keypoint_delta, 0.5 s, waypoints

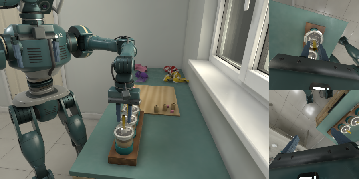R -325 139 625, 0 100 0, 70 0 72, 110. L -34 353 608, -1 100 0, -99 -1 12, 28. Base. Camera 530, 1 36 93, 100 -1 0

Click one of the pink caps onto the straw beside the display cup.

L503478504499500499499500499 B500500500
